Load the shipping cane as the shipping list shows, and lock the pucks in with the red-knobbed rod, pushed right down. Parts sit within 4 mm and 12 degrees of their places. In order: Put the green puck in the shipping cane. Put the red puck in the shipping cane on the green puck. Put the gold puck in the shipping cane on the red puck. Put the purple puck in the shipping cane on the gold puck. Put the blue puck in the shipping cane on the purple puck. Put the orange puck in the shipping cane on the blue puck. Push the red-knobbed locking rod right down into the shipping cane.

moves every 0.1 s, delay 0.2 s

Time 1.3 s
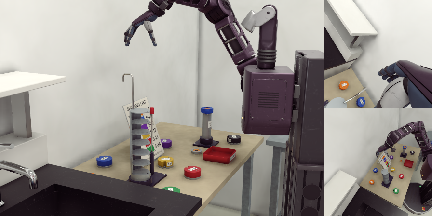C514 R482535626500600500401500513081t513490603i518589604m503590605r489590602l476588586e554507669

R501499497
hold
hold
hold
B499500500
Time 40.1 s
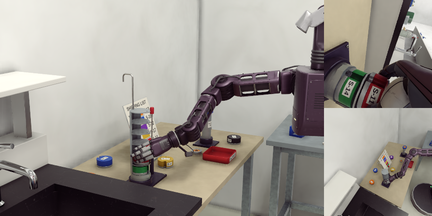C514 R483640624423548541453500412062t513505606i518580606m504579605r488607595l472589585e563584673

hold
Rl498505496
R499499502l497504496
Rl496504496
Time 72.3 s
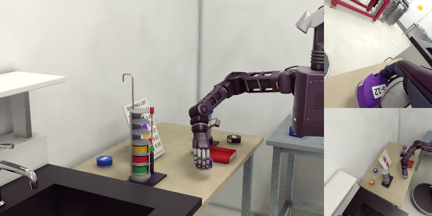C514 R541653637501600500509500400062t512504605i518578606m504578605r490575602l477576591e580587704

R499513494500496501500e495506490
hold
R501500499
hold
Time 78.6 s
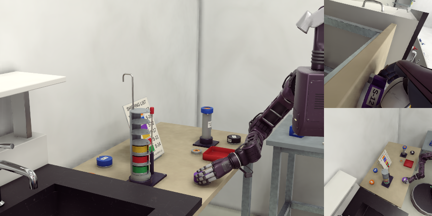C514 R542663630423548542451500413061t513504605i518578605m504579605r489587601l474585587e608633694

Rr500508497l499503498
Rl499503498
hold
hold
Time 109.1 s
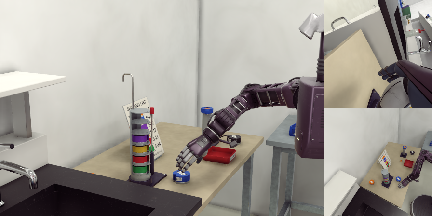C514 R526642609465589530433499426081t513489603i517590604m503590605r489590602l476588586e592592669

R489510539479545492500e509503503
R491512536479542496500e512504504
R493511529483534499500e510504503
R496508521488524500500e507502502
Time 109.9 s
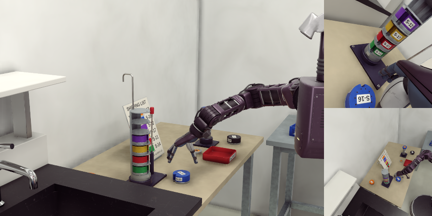C514 R521647632500600500401500513081t513489603i517590604m503590605r489590602l476588586e597592670

hold
hold
R501509499
R500520499
R500530500500500499500
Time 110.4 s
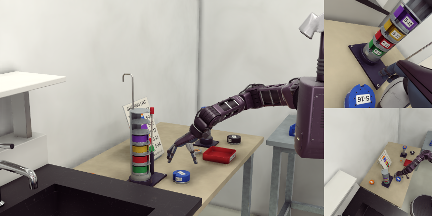C514 R520647632500600500401500514081t513489603i517590604m503590605r489590602l476588586e597592670

R500531499
R500528499
R501522499
R501514499
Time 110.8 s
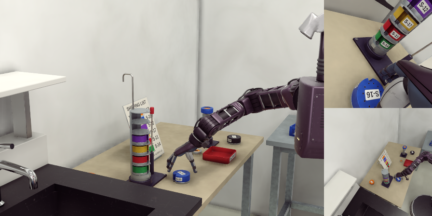C514 R520658632501600500401501514081t513489603i517590604m503590605r489590602l476588586e596596669

hold
hold
R500499499
hold
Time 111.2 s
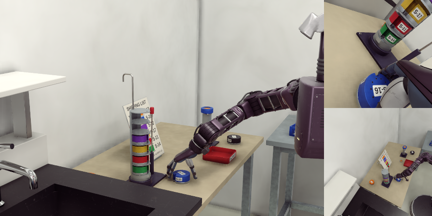C514 R521663632500600500401500514081t513489603i517590604m503590605r489590602l476588586e596599668

Rt500517501i500488501m500488500r500488500l501491504
hold
Rt500515501i500487501m500488500r500489500l500492504
Rt500505500i500502500m500494500r500490500l500493503
Rt500504500i500498500m500499500r500495500l500496502
Rt500512500i500494500m500499500
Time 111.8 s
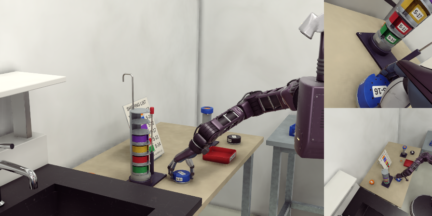C514 R520663632500600500401500514063t513503604i517579605m503579605r489579602l477580590e596599668

Rt501519499i500489500m500496500
Rt501521499m500495500
R500494498500496500500i500489501m500493500r500498500l500499500
R499486497500489501500
R497482494500477500500t500519498
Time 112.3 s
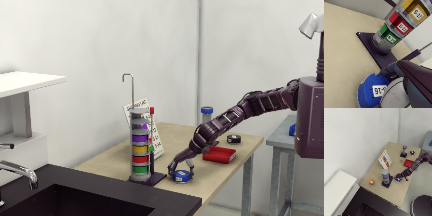C514 R520663632501600500401500513061t513505605i518579605m503579605r489574602l477575592e596599668

R496486491500463500500r501497500
R495491489500454500500e491480502
R494495490500453500500e486482499
R493497490500455500500e482489495
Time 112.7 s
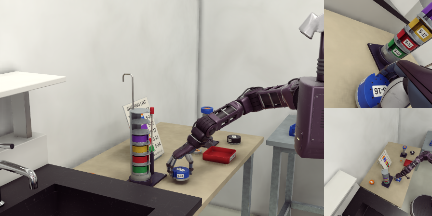C514 R519658630501600500402501479061t513505605i518579605m503579605r489574602l477574592e596595669

R493498490500455501500e480500491
R494498488500454501500
R494499487499452501500
R495503487499451500500
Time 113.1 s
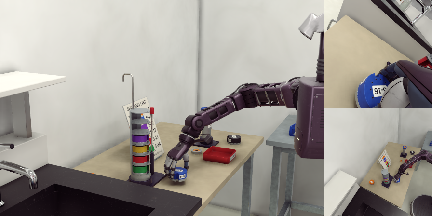C514 R517658627501600501425501433061t513505605i518578605m503579605r490574602l477575592e590591668

R496509489499459500500
R498515492500472501500
R499514496501485501500
hold
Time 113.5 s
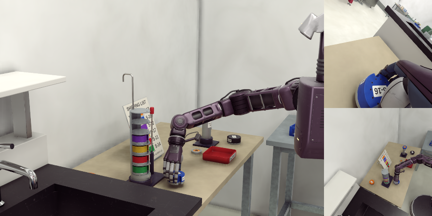C514 R515660623501600500480500402061t513505605i518578605m503579605r490574602l477575592e579596660

hold
hold
R501499499
hold
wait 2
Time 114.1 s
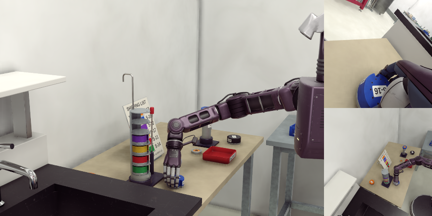C514 R514663622500600500489500401061t513505605i518578605m503579605r490574602l477575592e576599656

R502500499t500513500i499492501m501496500r500499500
R502500499500501501500t500503500i500498500m500499500
R501500499500502502500t500498500i500502500m500502500r500502500l500502500
R501500499501503503500t500497500i500504500m500504500r500504500l500504499
R502500499502506507500t500492500i500506500m500507500r500509500l500508497
R502500499503511513500t500485498i500508499m500509500r500512500l500512494
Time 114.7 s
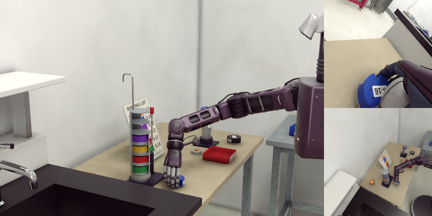C514 R515663622499600500488500401063t513504604i518579605m503580605r489574602l477575591e577599657

R504500499506517521500t500488499l499509495e531491524
R505500497508522525500r500507500e531485524
R505500495508520524500e524487518
R504499493506516520500e519501510
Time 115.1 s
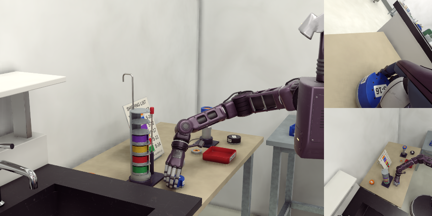C514 R514663622488599504478501402081t513493604i518587605m503588606r489585603l477584588e584598662

R502500494506513517500e520519503
R502501494508515517500e524535497
R502501496512518519500e526549489
R501501496516522522500
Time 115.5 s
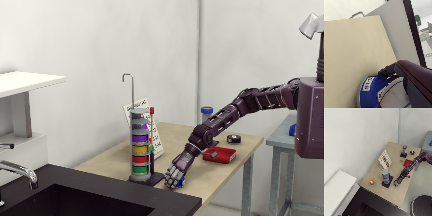C514 R515663621461590521453501412081t513489603i518589604m503590605r489590603l477585587e592597667

R500502497520525523500
R499501496522526523500
R500501495520522518500
R500501496516517513500
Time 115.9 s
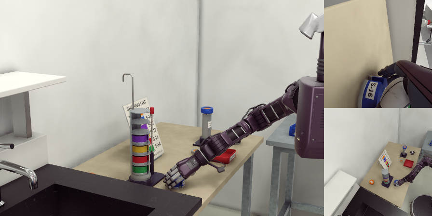C514 R515663621449572548432501427081t513489603i518589604m503590605r489590603l477585587e600616661

R500501498510510507500
hold
R500500499502501501500
R500500499
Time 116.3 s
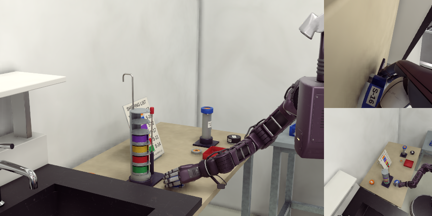C514 R515663620452550572417500445081t513489603i518589604m503590605r489590603l477586587e600628650

hold
Rt500515502i500491501m500490500r500491499l500491504
Rt500517502i500488501m500488500r500489499l500489505
Rt500515501i500487501m500489500r500490499l500489504
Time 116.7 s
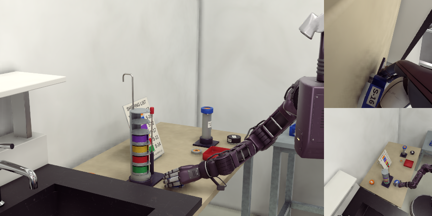C514 R515663620452548573416500446081t513489603i518589604m503590605r489590603l477586587e600629649

Rt500505500i500490500m500489500r500490500
Ri499500500m500501500r500497500l500503499
Rt500512501i499497501m500501500
Rt501523500i499494501m500500499
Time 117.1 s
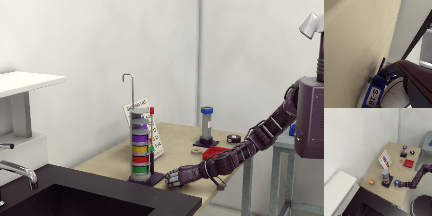C514 R515663620452548573416500446063t513502605i518577606m503578606r489577602l477572593e600629649

Ri500491501m500496500
Rt501520498i500486500m500492499r500499500l500499500
Rt501518498m500491500
hold
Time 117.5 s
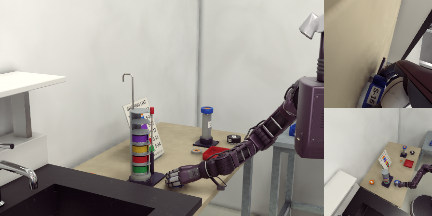C514 R515663620452548573416500446062t513506605i518580606m503581605r489576602l477577591e600629649

hold
Rt500520499m500493500
Ri499488501r500504500
Rr500508499l500508497
Rr500509499l499508497
Rt501520498r499509498l498505498
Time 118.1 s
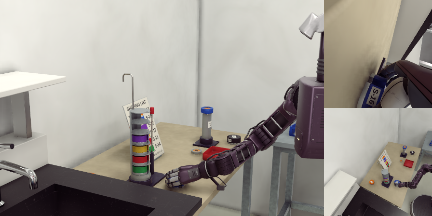C514 R515663620452548573416500445061t513505605i518578605m503579605r489576602l477576591e600629649

Rr499509498l497503499
Rr499509498l497503499
Ri500487500r500509497
Rr500507498l499503498
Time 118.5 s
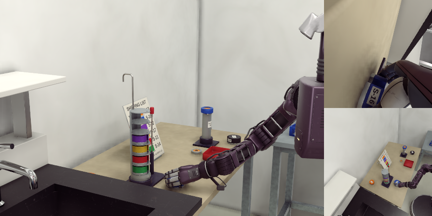C514 R515663620452548573416500445061t513505605i517579606m503580605r489587600l475583588e600629649

Rr500506498
hold
hold
R500489498500499500500r499505499l498505497
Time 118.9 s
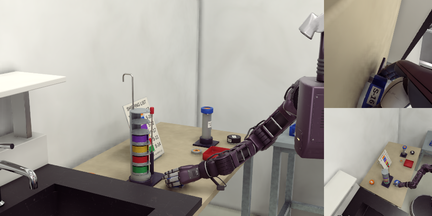C514 R515663620452548573416500445061t513505605i518579605m503580605r488597597l474585587e600629649

R498476497500497500500
R495459496500492500500r500505499l498505497
R493447494500488500500r500505498l499505496
R491439491500483500500l499505496
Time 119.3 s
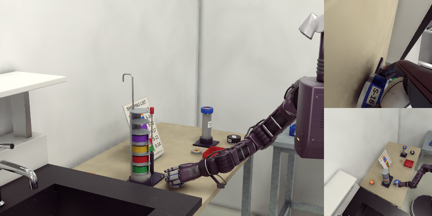C514 R515660620451549573417500444061t514505605i518579605m503580605r488602596l473588586e600628651

R490435490500481500500t499520498l499505496e487461524
R488433490500480500500e487456524
R488434490500480500500e488456521
R486437492500481501500e489458517
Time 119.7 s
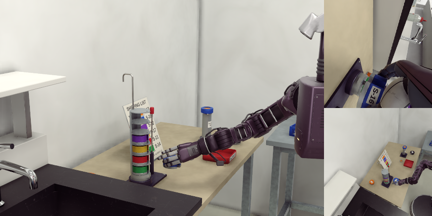C514 R511638617438549562429500429061t514505605i518579605m503580605r488607594l472592583e596617658

R485446494500483501500
R482462499500488501500
R482478503500493500500
R488491503
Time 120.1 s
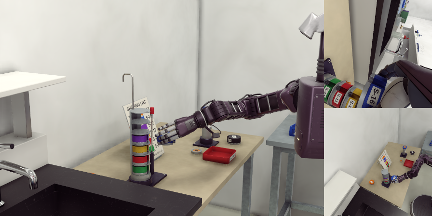C514 R506615614425548545449500414061t513505605i518579605m503580605r488607594l472594582e591601665

R495496501
hold
hold
R501500499
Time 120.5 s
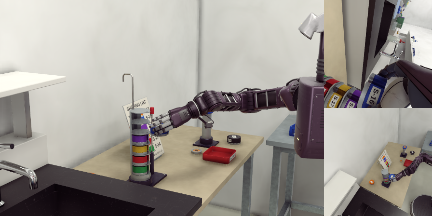C514 R501610615422549540454500411061t513505605i518579605m503580605r488607594l472594582e589597666

R498500501500499501500
R492501506500499502500
R486501510501499502500
R481500511
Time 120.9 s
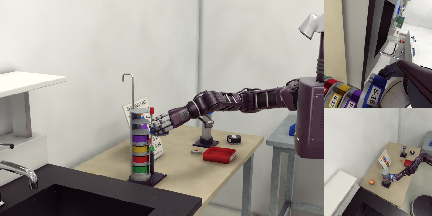C514 R500610615422548540455500411061t513505605i518579605m503580605r488607594l472594581e589597666

R479499510
R478498510500500501500
R479498510
R480499510
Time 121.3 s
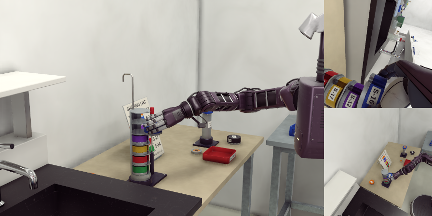C514 R494610619421547539455500410061t513505605i518579605m503580605r488607594l471594581e588596665

R484499507
R487499506
R491499504
R493499503
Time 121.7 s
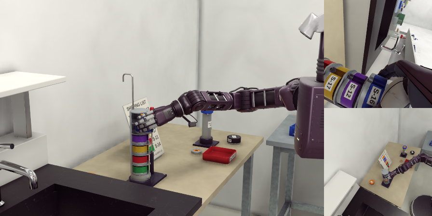C514 R487610623421546539455500410061t513505605i518578605m503580605r488607594l471594581e585595663

R495500501
hold
R500499500l498504496
Rl497504496
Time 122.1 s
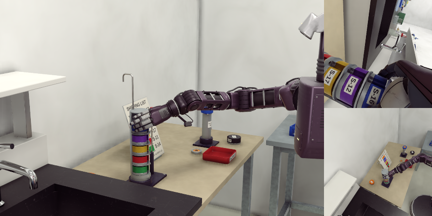C514 R483610625421546539456499410061t513505605i518579605m503580605r488607594l472594581e583595663

hold
Rt499498501i500502501m500507500l497504496
Rt497484498i501512497m500516498l498504496
Rt497482497i501517495m500517497l498504496
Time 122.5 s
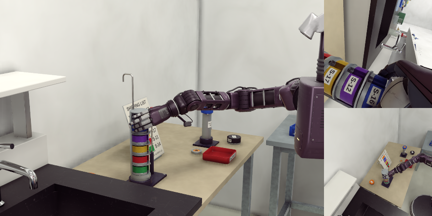C514 R482610625420546539456500410061t513505605i518578605m503579605r488607594l470597579e583595663

R500500499t497481494i501517494m500517496l499504495
Rt498487495i500509497m500509498l499504495
Rt500494497m500505500l499504495
Rt501498500i500502500m500501501
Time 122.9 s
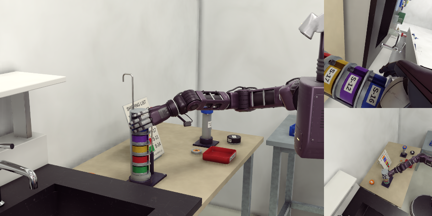C514 R482610625421546539455499410081t510486602i519596601m503599602r488607594l468601574e583595663

Rl500502497
hold
Rm500499500
hold
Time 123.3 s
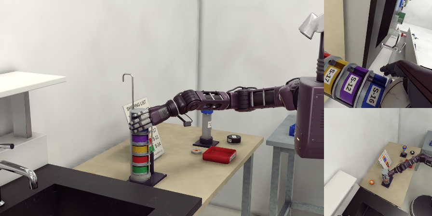C514 R482610625421546539455499410081t511483601i519598600m503602603r488607594l468604571e583595663

Ri500501499l499502497
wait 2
R511500494
R522498488
R532491484
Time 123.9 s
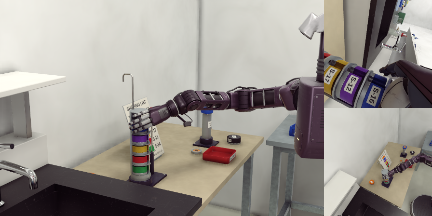C514 R482610625421546539455499410081t511482600i519595601m503601603r488607594l468603572e583595663

R533480485
R525461492
R514443499
R506431504
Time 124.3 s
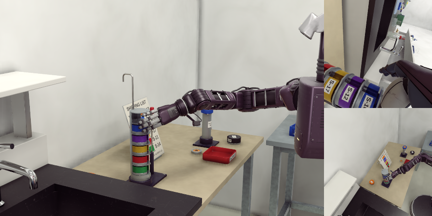C514 R490609621421546539455500410081t511483600i519595602m503601603r488607594l468604572e587595665

R504429506
R504429507
R505429508
R507430512
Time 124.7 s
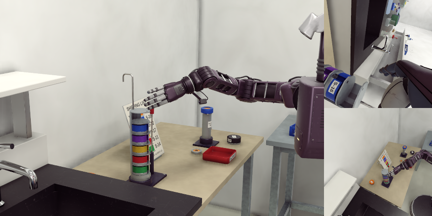C514 R496588621421546539455500410081t511483600i519595602m503601603r488607594l468604571e586584667

R510433518e502466501
R517443530e512474506
R523455542e523480511
R527472551
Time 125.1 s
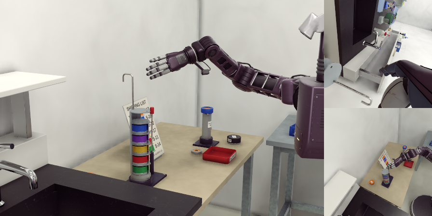C514 R498559626421546539456500410081t511483600i519595601m503601603r488607594l468604571e584572666

R527484552
R523493543
R516498529
R508499515l500500499
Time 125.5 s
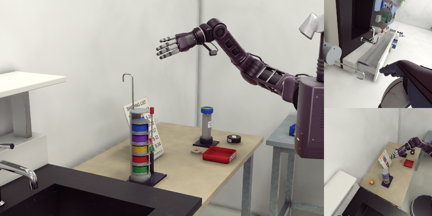C514 R507546644420546539456499410081t511482600i519596601m503601603r488607594l468604571e594567671

hold
hold
hold
Rl499502497
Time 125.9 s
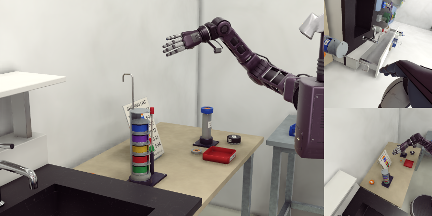C514 R511546652420546539456499410081t511482600i519596601m503601603r488607594l468604572e600568673

B501497501
B506491503
B512482506
B519473509
